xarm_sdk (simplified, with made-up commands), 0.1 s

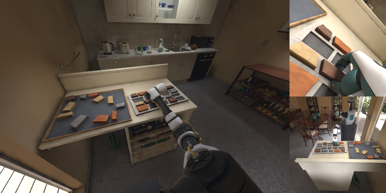R 554 -505 915, 4 -5 -100, 96 -26 5, 30, tips 15 29 124, 24 73 125, 7 73 125, -10 42 56, -22 42 51. Base. Head -38 36. Camera 79 -59 1463, 62 -49 -61, -61 -79 2
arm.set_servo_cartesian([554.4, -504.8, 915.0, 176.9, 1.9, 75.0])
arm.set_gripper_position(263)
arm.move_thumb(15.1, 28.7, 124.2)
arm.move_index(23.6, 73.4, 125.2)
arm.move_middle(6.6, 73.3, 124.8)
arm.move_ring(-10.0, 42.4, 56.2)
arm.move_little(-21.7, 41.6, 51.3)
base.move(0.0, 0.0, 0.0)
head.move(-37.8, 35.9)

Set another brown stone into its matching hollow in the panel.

arm.set_servo_cartesian([554.1, -504.8, 916.0, 176.9, 1.9, 75.0])
arm.set_gripper_position(307)
arm.move_thumb(15.1, 25.7, 124.2)
arm.move_index(24.1, 77.0, 125.2)
arm.move_middle(6.0, 76.9, 124.8)
arm.move_ring(-10.5, 41.9, 56.6)
arm.move_little(-21.1, 40.8, 52.0)
base.move(-0.1, 0.0, 0.0)
head.move(-37.7, 35.9)
